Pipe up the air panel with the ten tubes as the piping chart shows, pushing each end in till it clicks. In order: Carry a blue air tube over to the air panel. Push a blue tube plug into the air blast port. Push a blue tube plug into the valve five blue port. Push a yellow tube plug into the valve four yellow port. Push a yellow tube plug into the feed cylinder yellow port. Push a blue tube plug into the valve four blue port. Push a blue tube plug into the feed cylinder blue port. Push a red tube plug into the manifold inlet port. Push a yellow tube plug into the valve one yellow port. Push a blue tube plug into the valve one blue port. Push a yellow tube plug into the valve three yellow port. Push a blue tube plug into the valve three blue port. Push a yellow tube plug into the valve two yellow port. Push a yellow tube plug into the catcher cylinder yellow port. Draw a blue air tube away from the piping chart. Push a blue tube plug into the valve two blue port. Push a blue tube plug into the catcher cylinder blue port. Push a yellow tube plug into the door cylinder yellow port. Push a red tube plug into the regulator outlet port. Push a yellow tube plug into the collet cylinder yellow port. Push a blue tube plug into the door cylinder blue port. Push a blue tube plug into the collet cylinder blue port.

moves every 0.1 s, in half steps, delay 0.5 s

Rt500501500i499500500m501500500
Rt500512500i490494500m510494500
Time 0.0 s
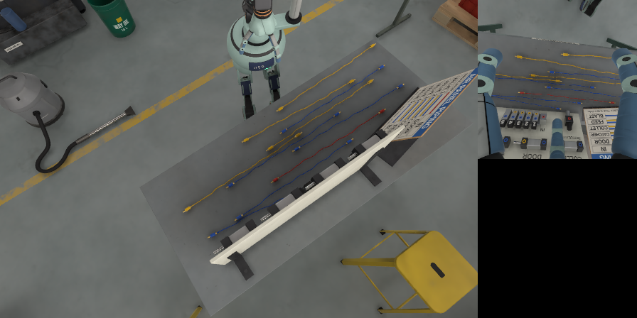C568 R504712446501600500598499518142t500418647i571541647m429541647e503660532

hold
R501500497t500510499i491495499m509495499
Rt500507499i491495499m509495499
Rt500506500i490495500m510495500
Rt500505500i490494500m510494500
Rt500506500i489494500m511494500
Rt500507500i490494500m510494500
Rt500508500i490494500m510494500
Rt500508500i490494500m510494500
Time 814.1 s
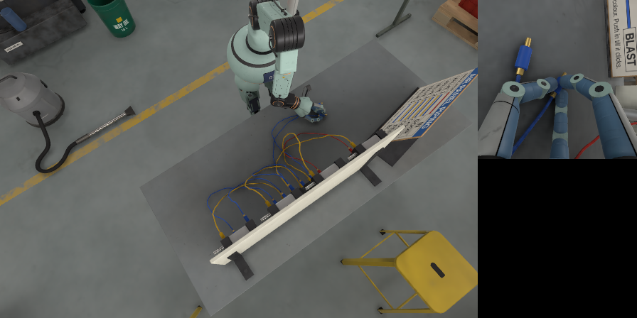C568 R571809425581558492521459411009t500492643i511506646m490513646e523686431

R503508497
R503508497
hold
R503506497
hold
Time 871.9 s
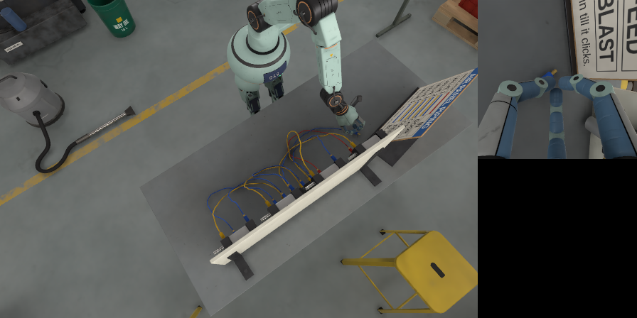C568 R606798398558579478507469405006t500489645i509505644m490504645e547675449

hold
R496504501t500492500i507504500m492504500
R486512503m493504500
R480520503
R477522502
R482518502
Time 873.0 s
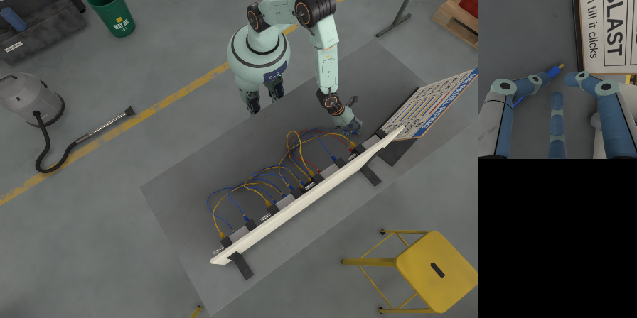C568 R602801399558579479507469405024t500480646i517510647m483510646e546676448

R527508497500506500500
R531516498500508500500
R529522498500508500500
R518524498
R508522499t500505500i496498500m504498500
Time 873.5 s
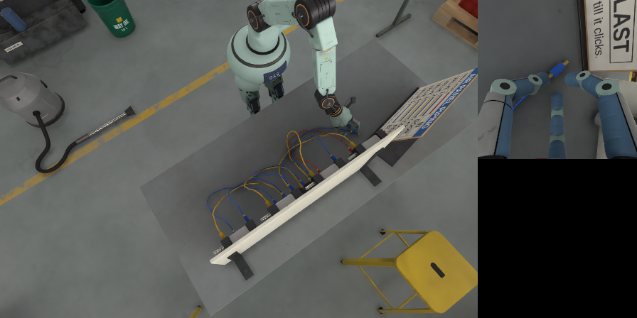C568 R601803399558579479507469405024t500480646i517510647m483510646e545677447

R500516500t500503501
R499516498500502500500t500502502i496497500
Rt500496502i498499500m498499501
R501514497t500498501i496498498m501496499
Rt500501499i493496495m505493496
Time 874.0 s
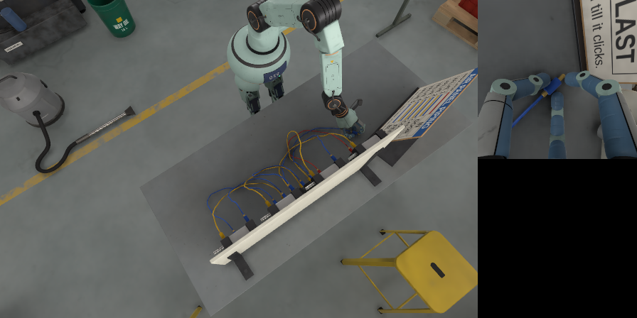C568 R608807398557579476502470405022t500482645i517510647m484510646e550681447

Rt500503498i491495494m508492495
Rt500503499i493496496
Rt500502500i496498498
Rm506492496
hold
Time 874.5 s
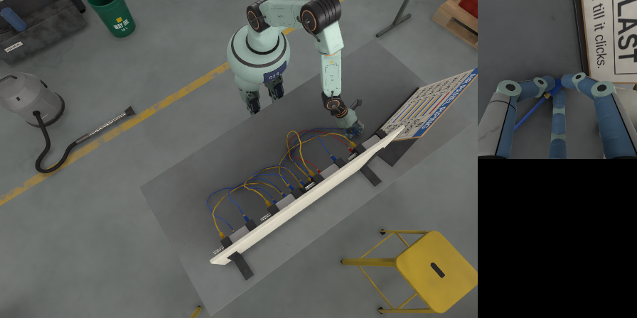C568 R608808399557578475501470405011t500488644i512507646m488510645e551682446

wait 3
R499510498
R499508498i496499499m506491496
R499506498
R499504498
hold
hold
R499504498
R499502498t500503499i497500499m506490495
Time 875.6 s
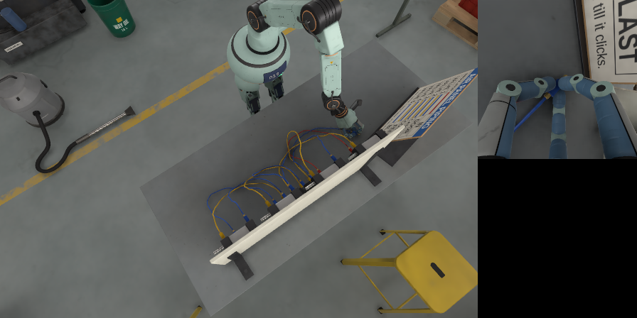C568 R608808399557579475501470405008t500489644i509505644m489509645e551682446

R499498498
R500496500
R500490500i500501500m505493496
R500484500t500503498i503501501m504494497
R500478500
R500474500t500501499i502500500m502498499
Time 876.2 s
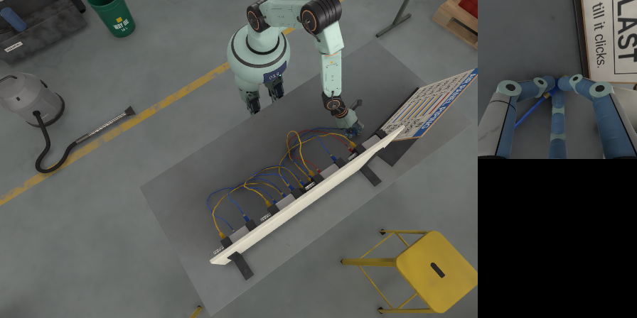C568 R608808398557579475501470405008t500488644i508505644m488508645e551682446

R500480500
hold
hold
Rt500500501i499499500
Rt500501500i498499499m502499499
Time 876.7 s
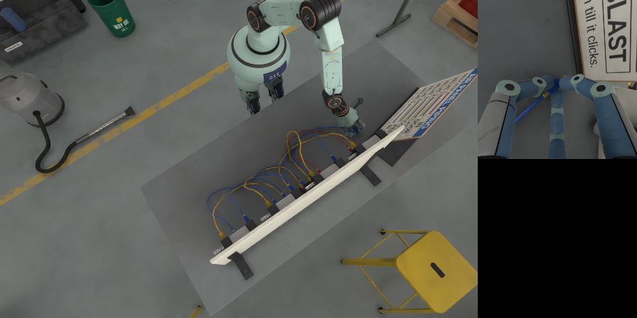C568 R608804398556579475501469405010t500486645i510506644m488507645e550679448

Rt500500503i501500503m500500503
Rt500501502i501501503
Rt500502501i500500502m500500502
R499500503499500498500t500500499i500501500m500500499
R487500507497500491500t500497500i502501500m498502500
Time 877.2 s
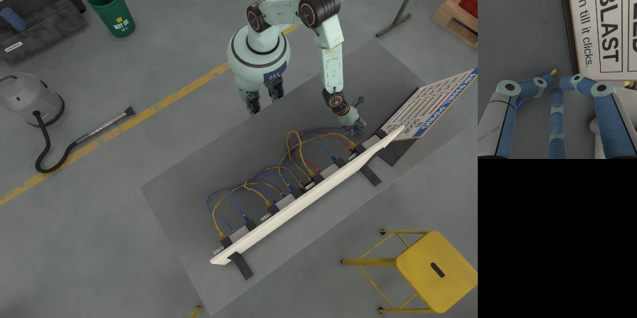C568 R608802398556579475501469405008t500487645i510506644m490505644e549677449

R474500511491500482500t500492500i507504500m493504500
R465500515489500474500t500490501i509505501m491506501
R463500515488500472500
R469500513489500476500
R476500511491500482500i502501500m498501500
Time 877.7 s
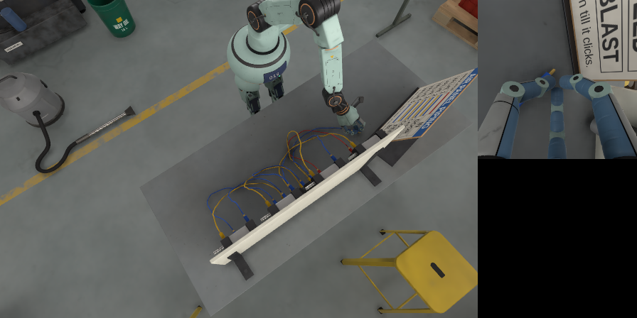C568 R608802399558578475501469405007t500488646i510506646m490505646e549677449

R487500507496500489500
hold
hold
hold
R516504497500498500500
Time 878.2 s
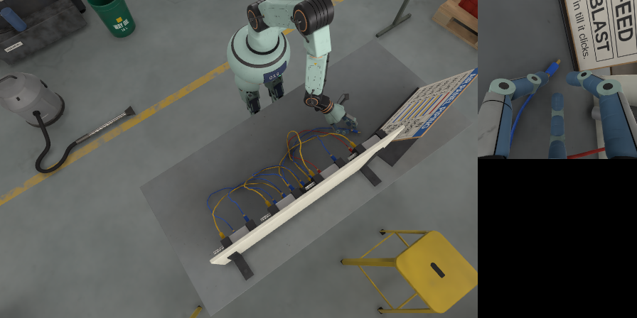C568 R600801402572562468493461408028t500478647i519511647m481511647e544679444

R533510492500494500500
R542522492500492500500
R539530490500492500500
R525532493
R512528498t500507500i494497500m505497500
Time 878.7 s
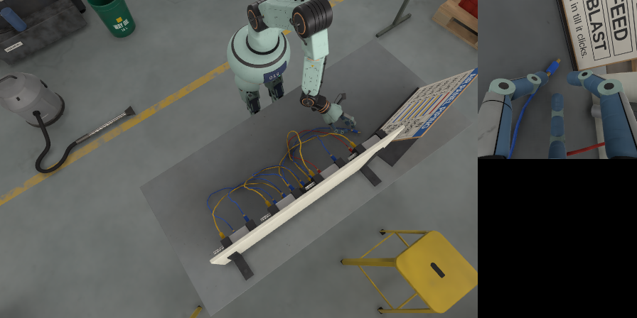C568 R599801402574559468492460409029t500477647i520511647m481511647e543681442

R502522499t500503500i497498499m502498499
R500520500t500502499i493496497m504495498
R499516498t500503499i489494495m507492496
R499516498t500503499i489494495m507491496
R499514498501500502500t500501501
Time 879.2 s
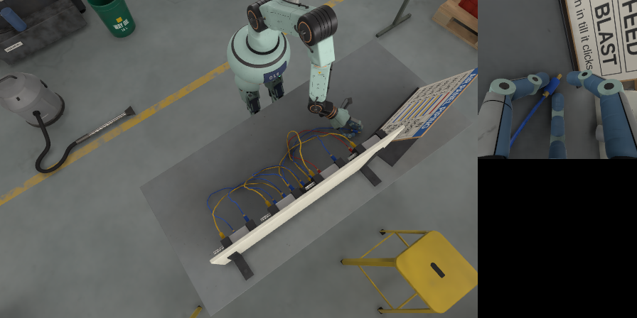C568 R608807400576558472497460409026t500480646i520511647m482512646e548688440

R499510498t500500501m505491497
hold
R499508498
R499506498
hold
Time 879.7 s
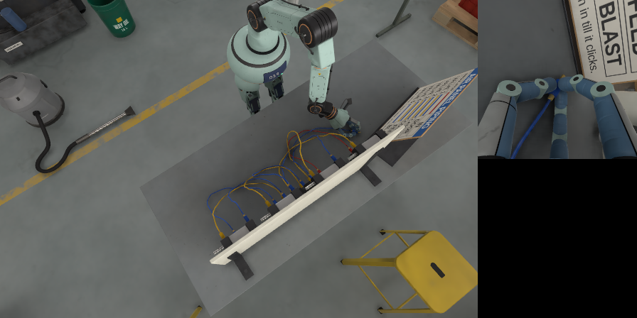C568 R608809401576558472497459409007t500490642i509505643m490512644e549690439

R499506498t500501500i498498499
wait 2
R499504498
R499500498
R499496498
R500488500i499500500
R500480500t500504499i499500500m505494497
R496468501t500502500i502502502m501496500
R494458502t500501500i503502502m500497500
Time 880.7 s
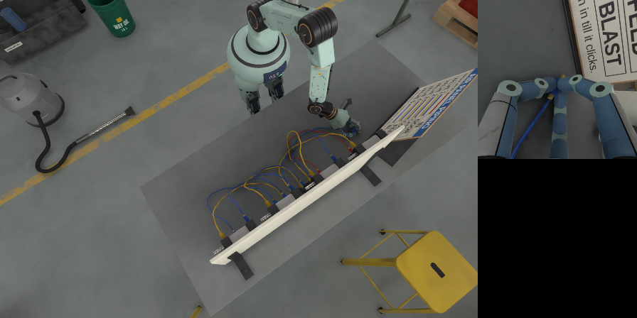C568 R608808401576558472497460409007t500490643i508504643m490511645e549689440

R494452502
R494456502t500502499i501500501m502496499
R496472501
hold
hold
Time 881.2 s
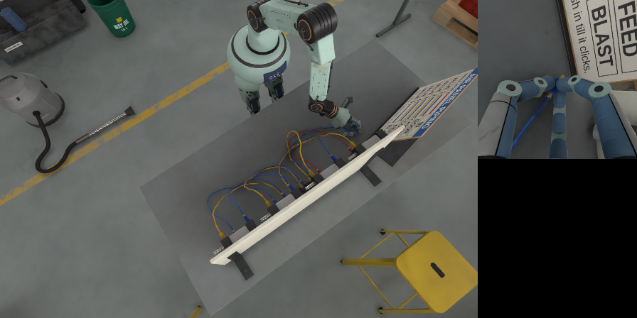C568 R608804401576559472497460408007t500488645i507504643m490510645e548685442

hold
hold
hold
hold
R482502510500496500500
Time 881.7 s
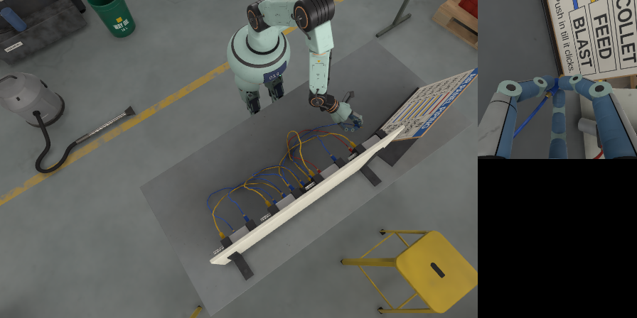C568 R607795401576559472497460409009t500487645i509505645m489509646e545678446

R464502523500490500500
R446502534500486500500t500503499m503498498
R436502540500484500500i499500499
R428502542500482500500
R425502541502480499500t500504498i498499499m504496498
R422502536502482499500t500505498i497499499m505496498
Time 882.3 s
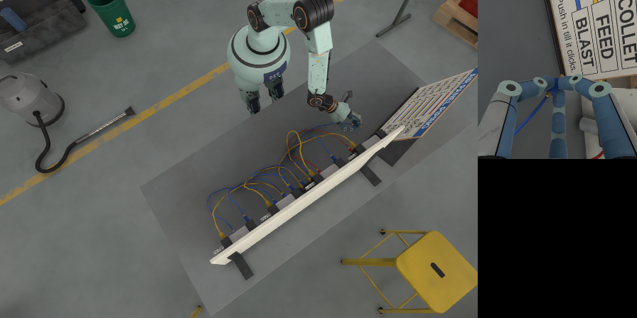C568 R604796403576559473499460409009t500487645i509505645m489509646e544678445

R420502530500484500500t500506497i497498498m506495497
R419502524t500507497i496498498m507495496
R416504521500500500500t500507496i496498498m508494495
R418506514502510499500i497498499
R420508507502518499500t500507497m507493496
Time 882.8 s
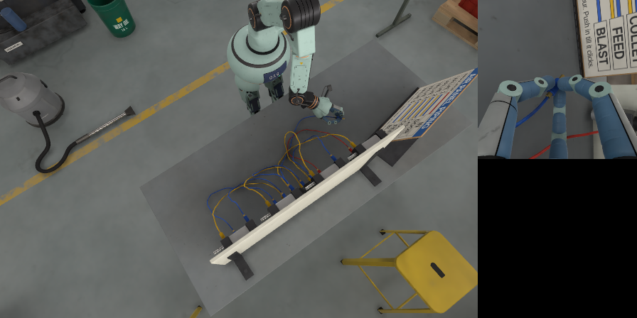C568 R586796414580559486513459410008t500488645i508504644m490510646e533675442

R432510501500524500500t500507497
R447512493501528502500t500504498i501500500m503494498
R466514487501530502500
R483514481500530500500i501500501
R495514474500530500500
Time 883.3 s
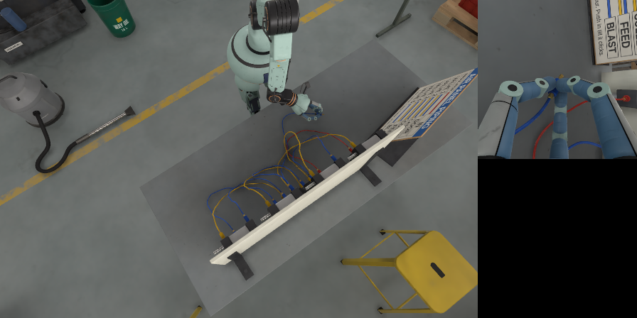C568 R564797419580558486513459410005t500489644i505503643m491511645e518675439

R503514471501528502500
R507512476499522503500
R509508482498516501500t500507497i499498499m505493497
R505504490500510500500t500505497i500499499m504494497
Rt500505498i501500500
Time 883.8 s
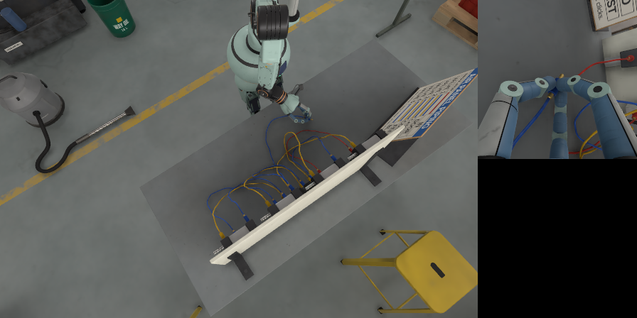C568 R553801416573558465489460409006t500489645i506503643m491511646e511677436

hold
hold
R497502486t500501499i501501500m500495499
R497506473
R494510472
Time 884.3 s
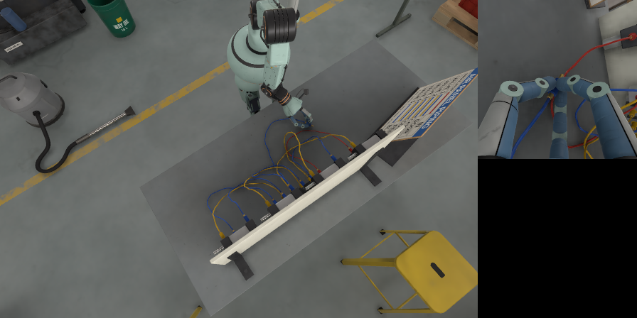C568 R554803411567559455476460412006t500489645i507503644m491511646e516680435

R496512478
R498508488
hold
hold
hold
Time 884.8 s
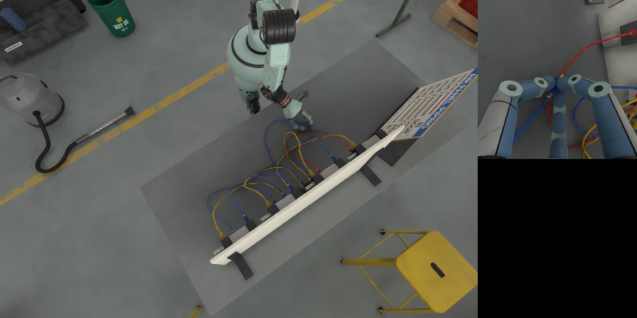C568 R554804407567559454475460412008t500488645i508504644m490510646e516680434

R500506500
R500510500
R500512500
R500508500t500502499m502498499
R500504500t500501500m501499500
R500502500t500499500i501501500m499500500
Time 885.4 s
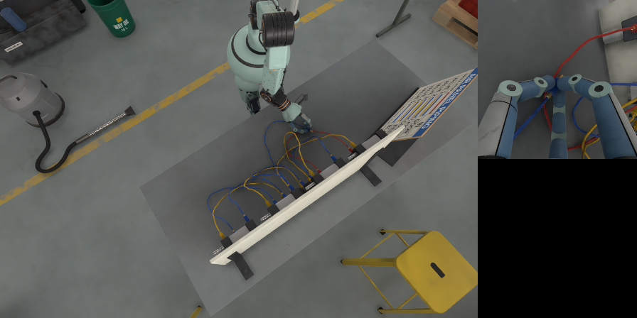C568 R553805405567559454475460412008t500488645i508504644m489510646e515682433

Rt500498500i502501500m498501500
hold
hold
Rm499500500
R502500499
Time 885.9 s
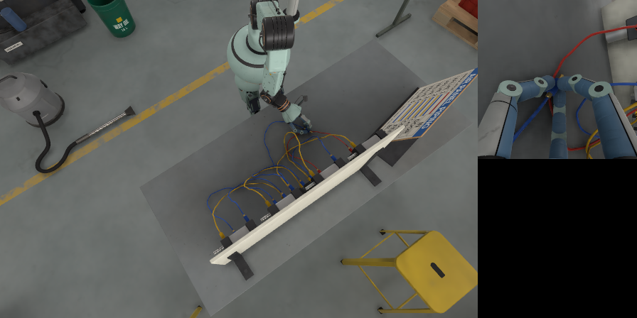C568 R553807405567559454475460412008t500487645i508504644m489510646e515684432

R501502497
R501506497
R500508500
hold
Rm499499500
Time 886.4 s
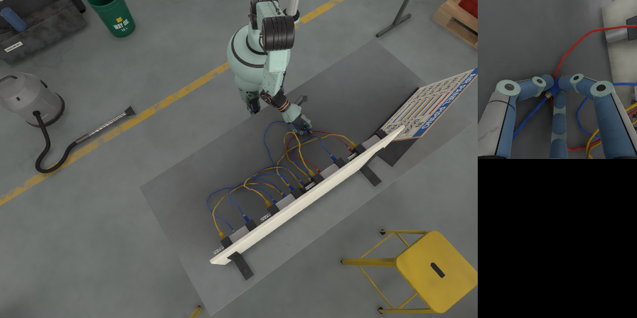C568 R553807405567559454475460412012t500486645i510505644m488511646e515684431

Rm498498500
Rt500498501
hold
Rm497497501
hold
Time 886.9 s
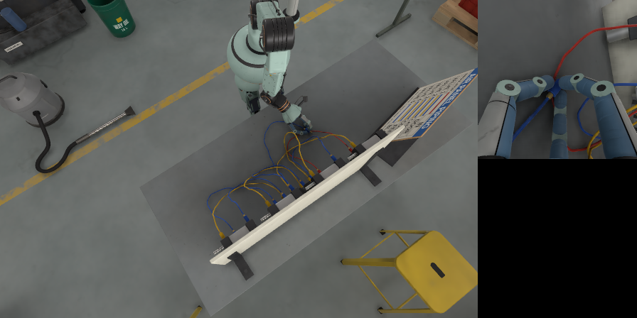C568 R553808405567559454475459412012t500486645i510505644m489512646e515685431

hold
Rt500497501
hold
Rm497497501
Rm496497501
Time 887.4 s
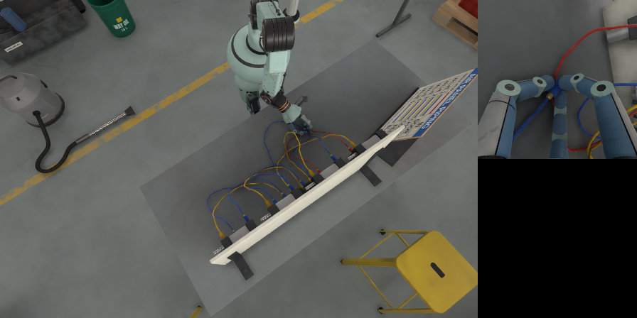C568 R553808405567559454475459412012t500486645i510505644m489512646e515685431

R500504500t500495501i501501500m495498500
R500506500m494498500
Rt500495501
R499508503t500495502m493498501
R499510503t500494503i501500500m493499502
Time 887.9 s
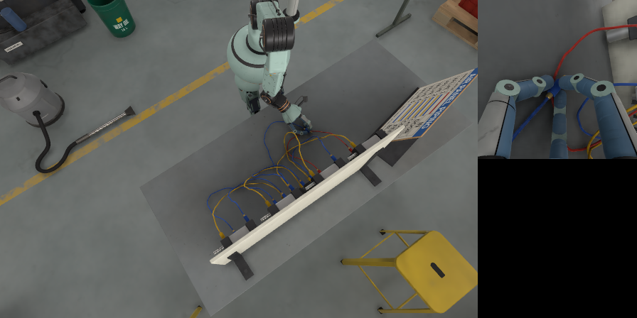C568 R553808405567559454475459412012t500486645i510505644m488511646e515685431

Rm492499502
R498510501t500493503
Rt500492503m491498502
hold
Rt500491504m490498503
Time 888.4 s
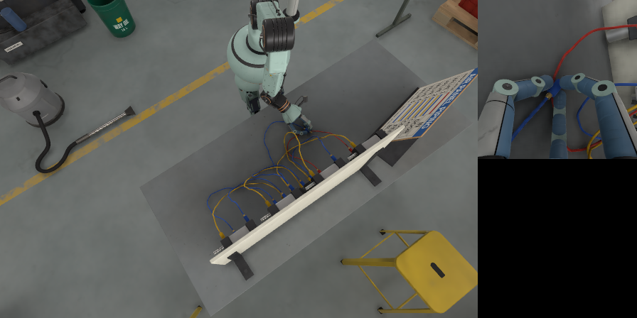C568 R553808404567558454475459412013t500485644i511506644m488511645e515685431

Rt500496505i500501503m495495503
Rt500498503m498495502
R498510501t500500502m501495501
Rt500497502i496498501m498496500
Rt500500501i496498498m503493498
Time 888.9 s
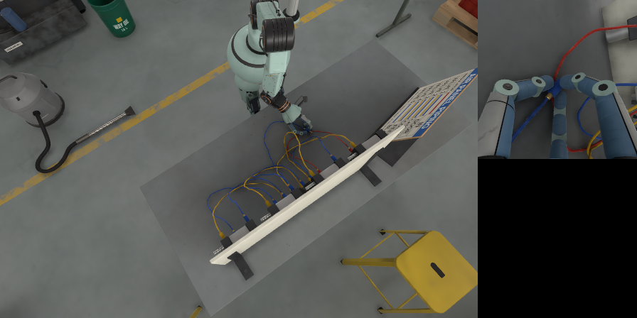C568 R553808405567558454475459412013t500486644i512506644m488512645e515686431

Rt500504499i491495495m507490495
Rt500506497i489494492m510488493
Ri490495494
Rt500505498
R502506499
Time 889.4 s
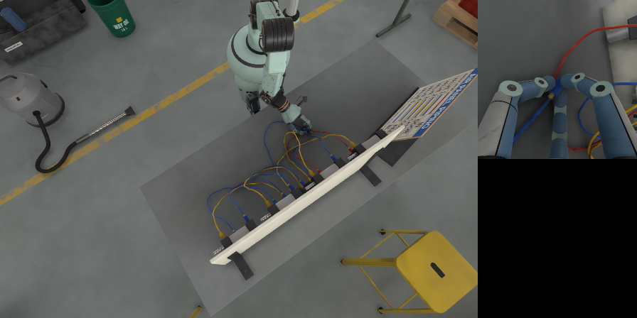C568 R553808405567558454475459412012t500488645i512507647m489512647e515686431

R502504499
hold
R502502499
hold
R502502499
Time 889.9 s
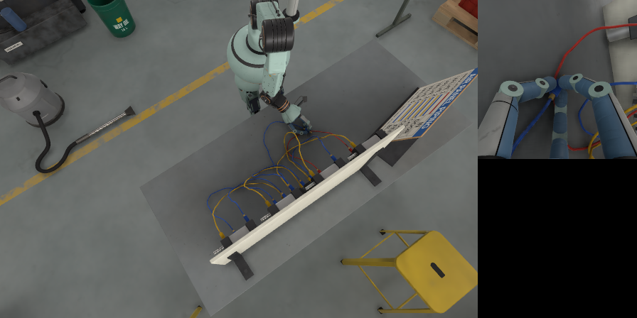C568 R553809405567559454475459412008t500490644i510505646m491512646e515686430

R500500500
hold
hold
R500498500
R500494500
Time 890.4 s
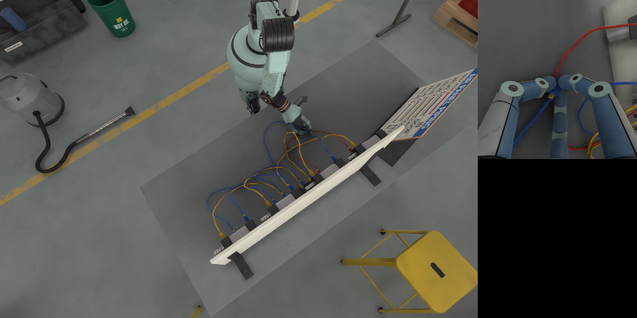C568 R553808405567559454475459412008t500489645i510505645m491511646e515685431

R503488501t500505498i492496496m507491495
R505482502t500504498i494497497m506492496
R508472506
R512464509
R515462512
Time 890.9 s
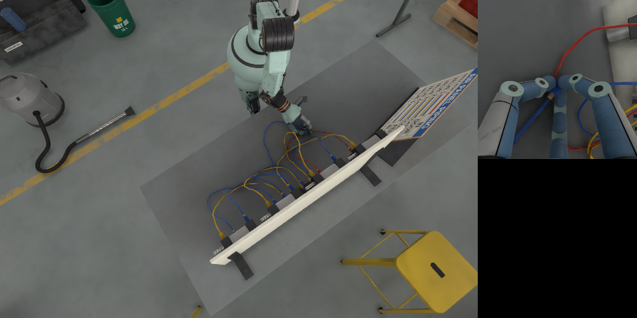C568 R553808405567559454476459412008t500489645i510505645m490511646e515685431

R514466510
R508480506
hold
R500500500
hold
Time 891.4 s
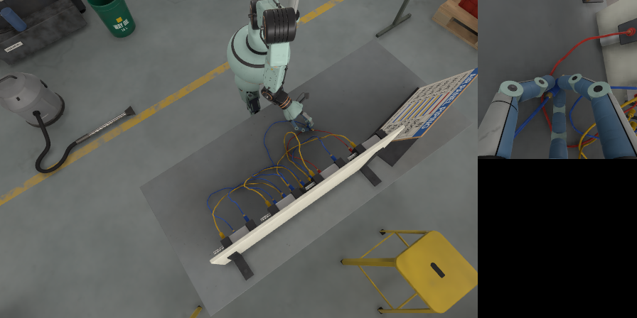C568 R555802406567559454475460412009t500488646i509504645m490510646e516679436

R503498501500498500500
R512490504500492500500
R522480509499484498500
R532472512499478498500
R538468512499474498500
R540464511499472496500
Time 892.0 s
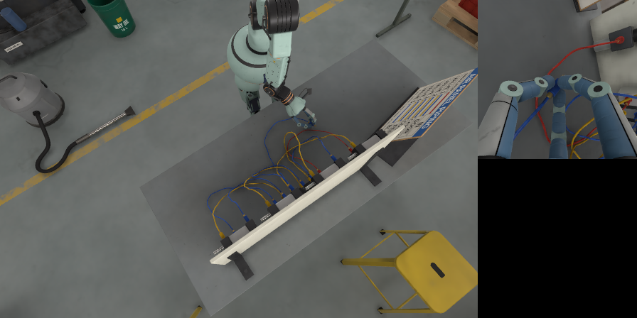C568 R557797407567559454475460412009t500487646i509504645m490510646e518674439

R543460508498472494500
R547456502497472492500
R550454497499474492500
R552450492499476490500
R552448486498478488500
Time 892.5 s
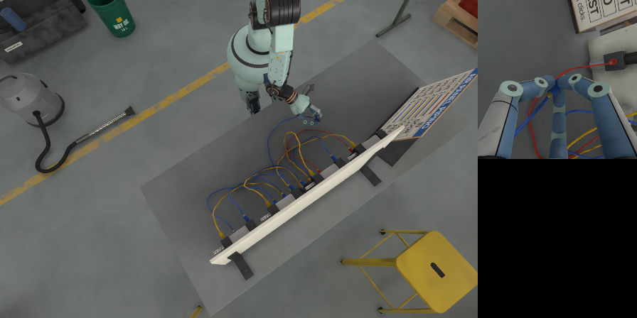C568 R563791410574558465489459409009t500487646i509504645m489510646e519669444

R550448480497482486500
R549446476499486485500
R548444473500488487500
R543444472500492487500
R540442469500496487500
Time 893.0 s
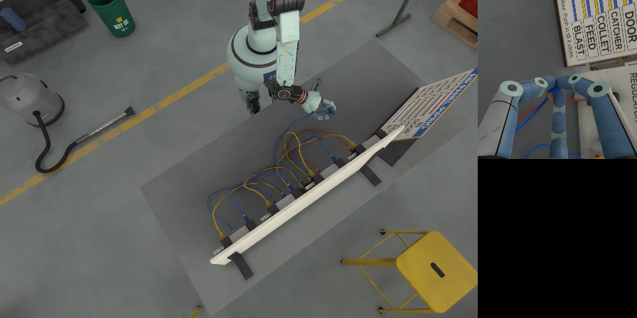C568 R577779410584552483508457410009t500487646i509504645m489510646e522665449

R537440468498498488500
R535442467498500488500
R533444467498502488500
R526452472499502490500
R518464479500502494500
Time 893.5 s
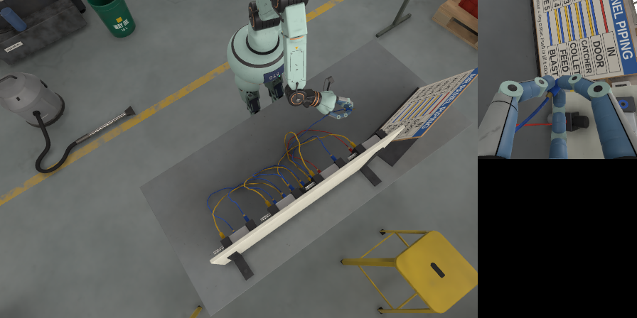C568 R590763404591542494515455412009t500487646i509504645m489509646e525663452

R509480488
R503494497
R500500500499500498500
hold
R500500500
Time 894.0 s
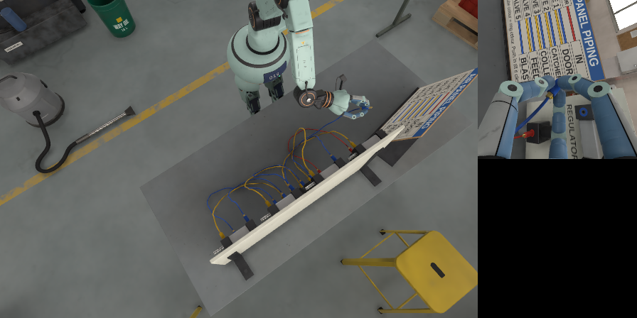C568 R600748395594532493510453413009t500487646i509504645m489509646e526662454

hold
hold
hold
hold
hold
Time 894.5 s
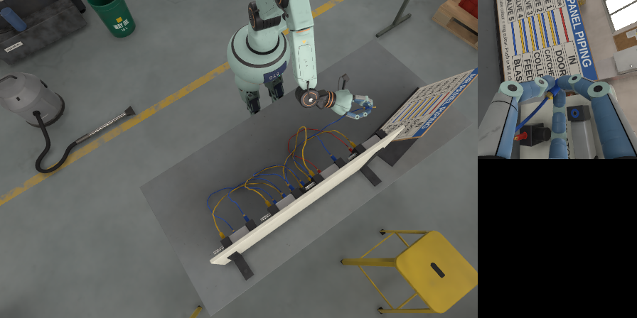C568 R601745394595531493509452413009t500487646i509504645m489509646e526662454

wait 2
R499502498497508503500
R501502496491514505500
R501500496489518506500i495497497m507494496
R500502494490520508500
R499502492490520508500
R499502492491520510500
R499502492491520510500
R500502494491520510500
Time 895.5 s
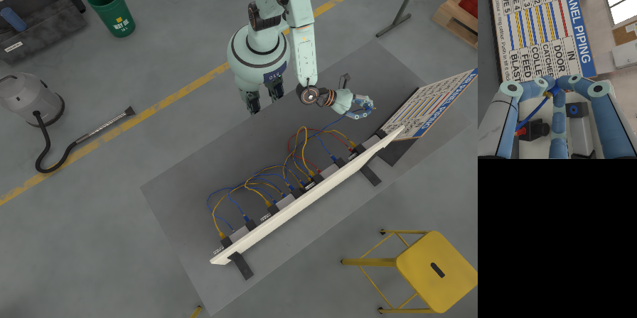C568 R601746393593532485504449414009t500487646i509504645m489509646e526660456

R500502494491520510500t500506498i494497497m508493496
R500502494491520512500i494498497
R499504492493520511500t500505498i495498497m507493496
R502504493495522510500i494498497
R501504491495522510500
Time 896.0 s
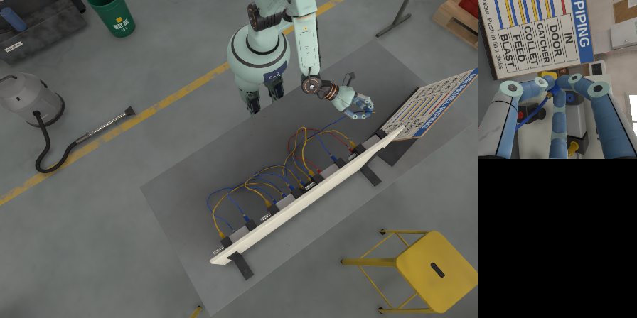C568 R600746391586538466493442419009t500487646i509504645m490510646e527656463

R499502492493522511500t500506497i493497496m508493495
R499502492495522510500t500505497i495498497m507493496
R499502492498522511500i494498497
R500502489498520511500t500505498i495498497
R500502489498522511500t500506498i494497497m508493495
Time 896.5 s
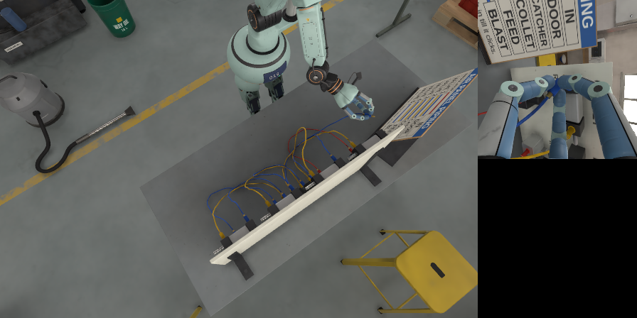C568 R600748388574543448484436425009t500487646i509504645m490510646e529653468

R502504489498522511500t500505498i495498497m507493496
R502502489500522511500t500506497i494498497m508493495
R504502486500522511500t500507496i493497496m509492494
R505504485500524511500t500506497i494498497m508493495
R507504485501524508500
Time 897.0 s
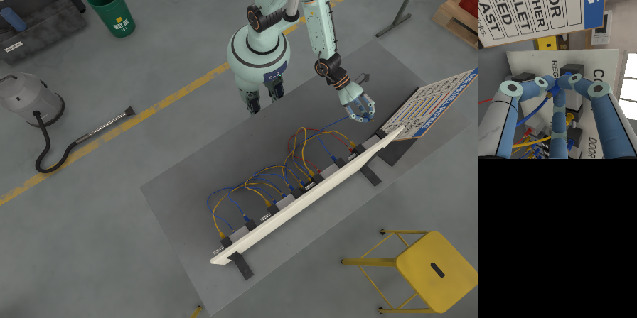C568 R599748385558547434477432431009t500487646i509504645m490510646e532652473

R507502485501524508500i493498497m508492495
R505502485501520508500t500505498i494498498m507493496
R504504488503516508500
R502502493501510504500i495499498
hold
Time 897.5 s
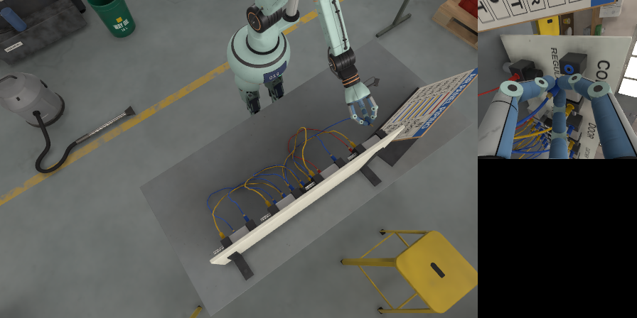C568 R600750382539552424470429436008t500488646i509504645m490510646e537653474

hold
R508500497500502500500
R515502495
R514502493500502500500
R509500490
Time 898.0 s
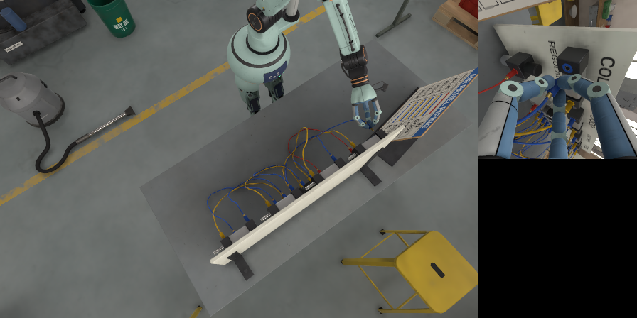C568 R601750379526555420465428439008t500487646i509504646m490509646e542656473

hold
hold
R500498500
hold
hold
